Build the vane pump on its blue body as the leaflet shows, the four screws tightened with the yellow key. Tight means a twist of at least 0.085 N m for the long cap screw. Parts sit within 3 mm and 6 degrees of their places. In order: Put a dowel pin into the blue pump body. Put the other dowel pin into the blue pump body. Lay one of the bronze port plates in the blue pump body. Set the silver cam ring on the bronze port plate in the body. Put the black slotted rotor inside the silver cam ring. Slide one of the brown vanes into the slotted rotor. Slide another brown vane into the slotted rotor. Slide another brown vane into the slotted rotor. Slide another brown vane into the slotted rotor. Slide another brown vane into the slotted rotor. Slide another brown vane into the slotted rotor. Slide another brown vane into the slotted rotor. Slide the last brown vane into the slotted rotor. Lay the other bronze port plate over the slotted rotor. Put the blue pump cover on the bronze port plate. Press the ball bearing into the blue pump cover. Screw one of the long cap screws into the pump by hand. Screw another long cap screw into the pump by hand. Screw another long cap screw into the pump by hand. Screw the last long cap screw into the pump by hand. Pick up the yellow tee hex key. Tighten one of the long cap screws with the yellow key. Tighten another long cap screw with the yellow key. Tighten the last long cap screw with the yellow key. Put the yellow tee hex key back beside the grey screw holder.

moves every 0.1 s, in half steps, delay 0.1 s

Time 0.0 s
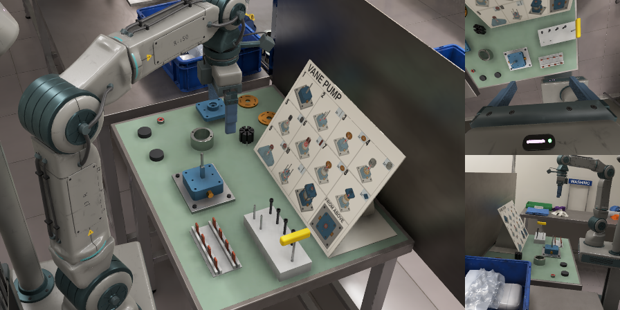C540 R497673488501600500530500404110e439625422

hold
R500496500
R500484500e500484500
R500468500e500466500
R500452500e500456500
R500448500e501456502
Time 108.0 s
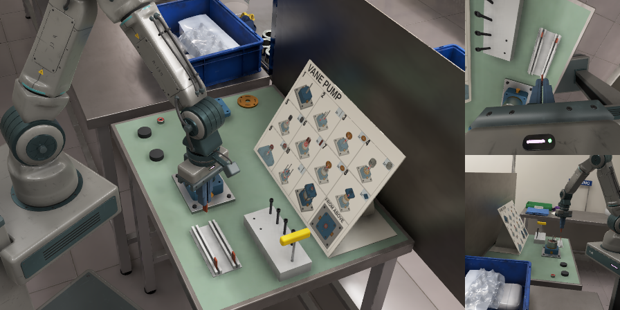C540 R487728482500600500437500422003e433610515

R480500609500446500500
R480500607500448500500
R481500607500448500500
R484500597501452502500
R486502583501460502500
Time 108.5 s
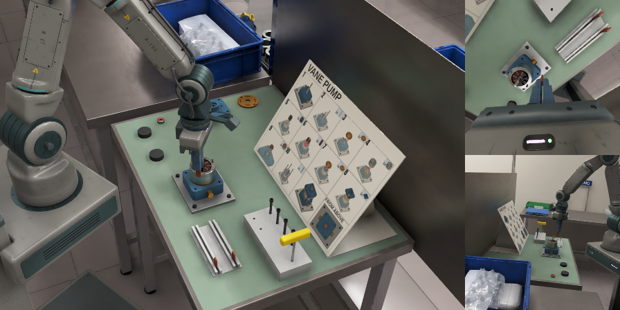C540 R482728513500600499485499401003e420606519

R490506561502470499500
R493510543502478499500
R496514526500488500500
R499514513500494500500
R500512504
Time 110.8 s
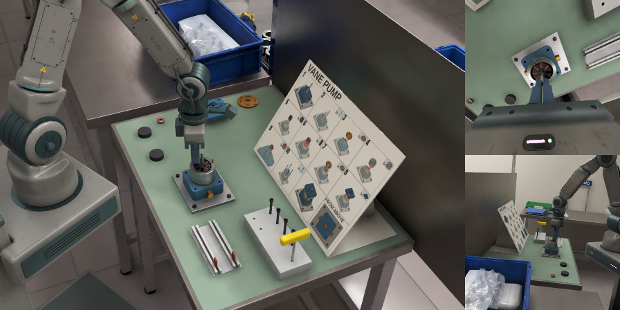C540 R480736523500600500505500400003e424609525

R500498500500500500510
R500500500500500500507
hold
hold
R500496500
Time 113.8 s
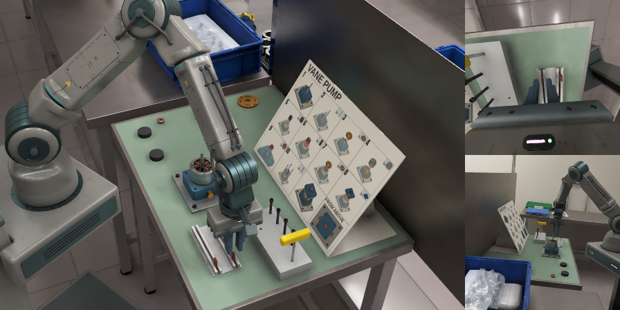C540 R504748461499600500409499459015e462631512

hold
hold
R500514500
R500526500499502498500
R500522500
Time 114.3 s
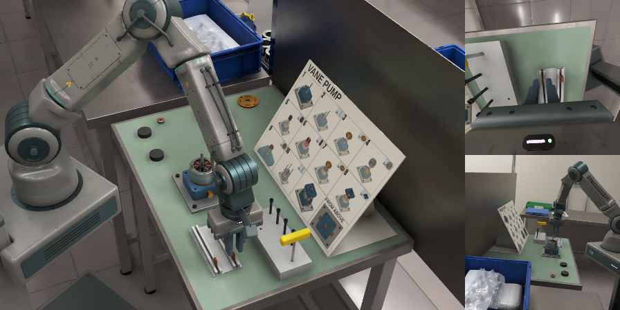C540 R504751461500600500409500459015e464632511

hold
hold
hold
R502500499502500499485
hold
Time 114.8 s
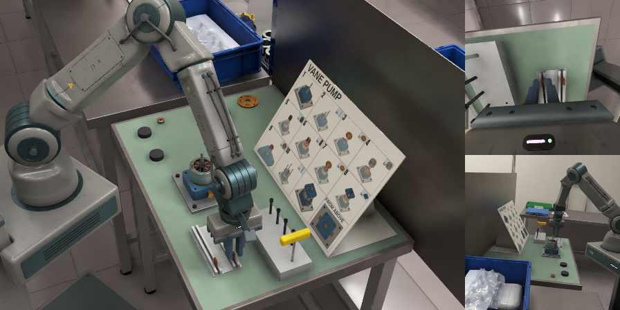C540 R504753461501600500409500459015e464633510

hold
hold
R498494501
R500474500e490492513
R498450501500502500500e478480519
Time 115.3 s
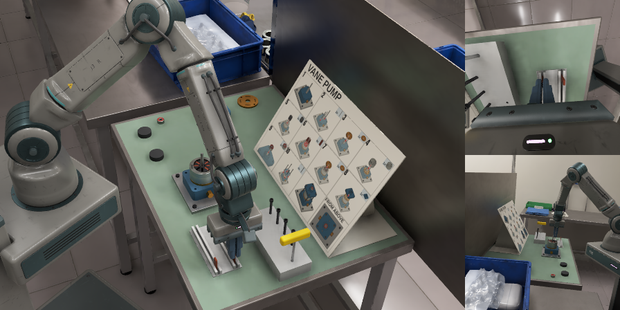C540 R504750461501600500409501459003e463632511

R497422508500518500500
R493406518501536502500
R482414547501546502500
R471434574499550503500
R462462593499552503500
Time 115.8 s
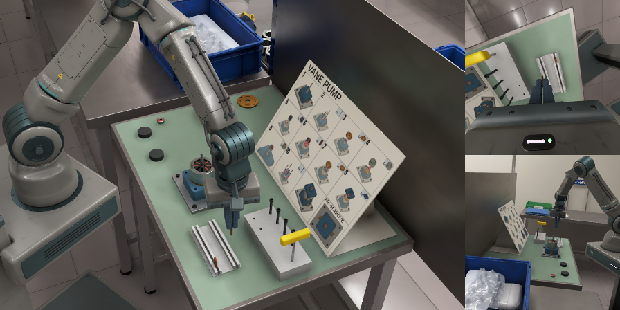C540 R501730470501600500401501489003e449622522

R460484603501552502500
R459496605500552500500e435490575
R457498606500554500500
R458500608501554502500
R459502605501552502500
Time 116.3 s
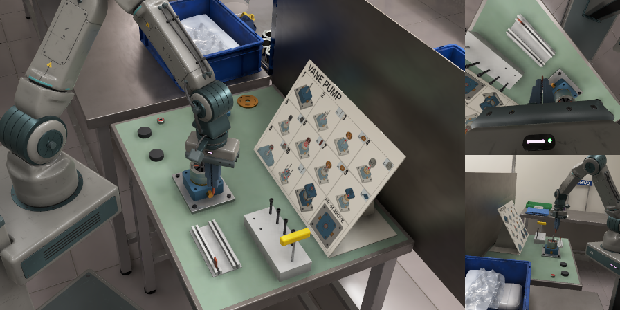C540 R490728498500600500407500537003e431619541

R463502595501546502500
R467504584500542500500
R475508563500532500500
R483510545500522500500
R490512526501514502500
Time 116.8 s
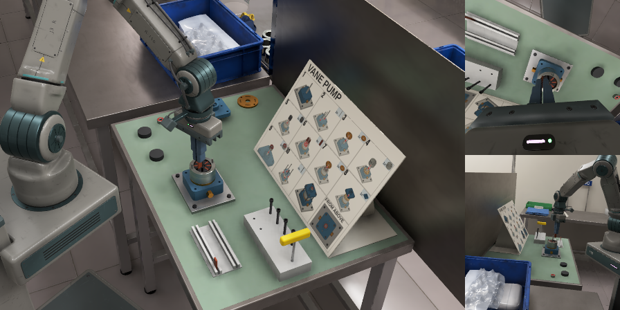C540 R482729518500600500425501566003e418622554

R494512516
R499512507500502500500
R499510503
hold
hold
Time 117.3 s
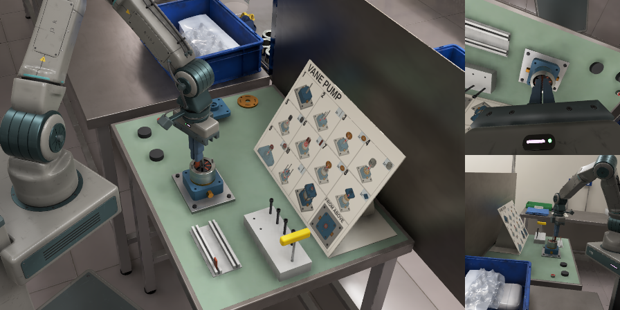C540 R481732520500600500427500568003e418623555

hold
R502502499
R502506499
R502508499
R502508499
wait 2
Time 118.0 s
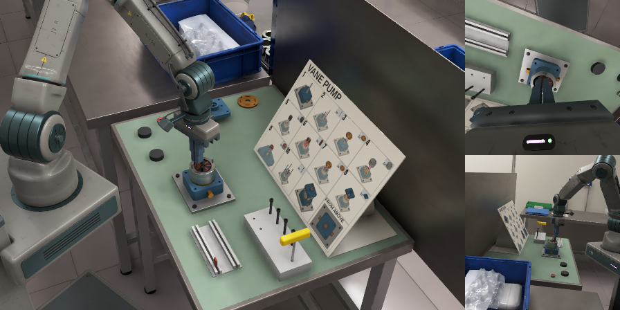C540 R482733520500600500427500568003e419624556

hold
R500510500e503508507
R500518500e509510509
R500516500
hold
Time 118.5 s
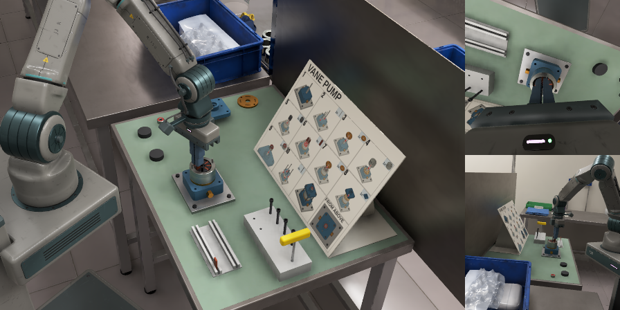C540 R482736520500600500427500568003e421625557

hold
hold
R500500500500500500510
R500500500500500500507
hold
hold
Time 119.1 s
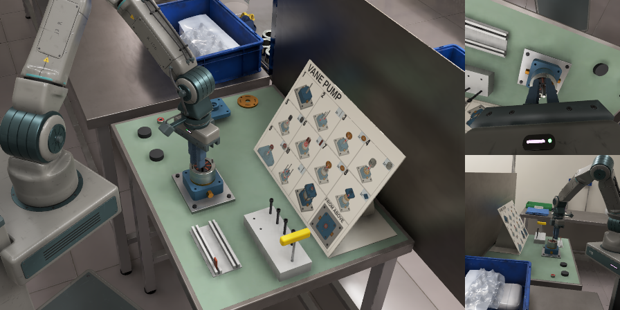C540 R482736520500600500427500568010e421625557

R500486500
R500466500
R504456479500490500505
R511464441500474500500
R519480409500462500500
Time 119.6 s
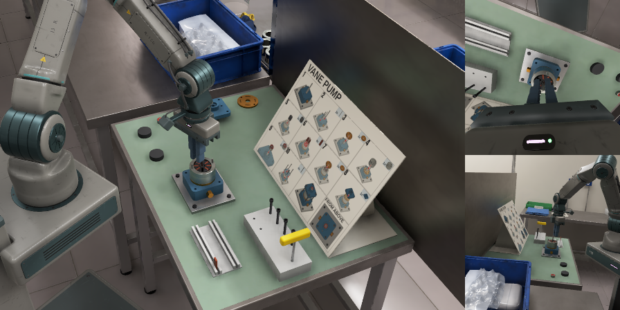C540 R482729517500600500423500564015e420621552

R522492396500454500500
R521498394500452500500
R521500394500452500500
R521502394500450500500
R519504395499450498500
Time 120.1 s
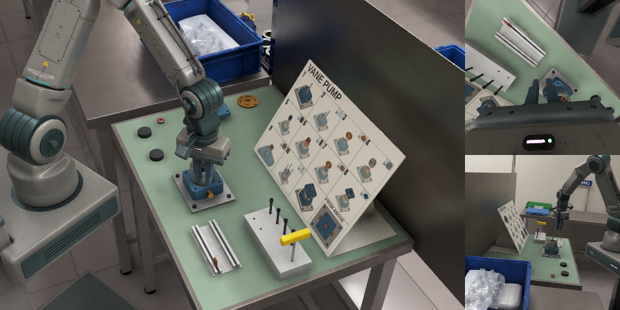C540 R488728490500600500404500527015e435617533

R520512397499452498500
R521524399500452500500
R520540406500450500500e568528437
R516558418500452500500e568534437
R511566441500458500500e558532444
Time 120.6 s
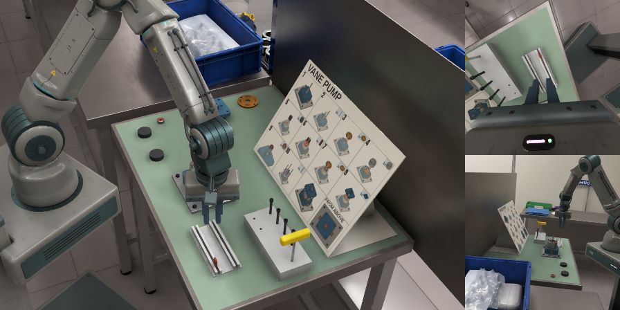C540 R493735463500600500402500482015e451622515

R506560464499466498500e542528457
R502548484499476498500
R500534496499486498500
R500522500500492500500
R500512500
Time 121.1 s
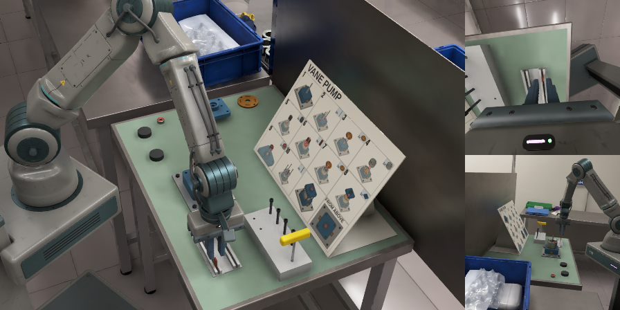C540 R494747456500600500408500460015e459627508

R500506500
hold
hold
hold
R498514501
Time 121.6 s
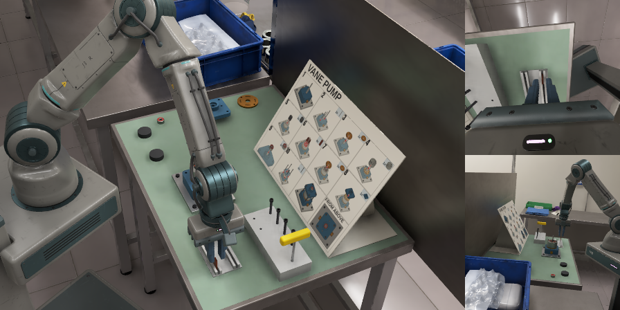C540 R494749457500600500409500459015e460628507

R499524503
R499520503
hold
hold
hold
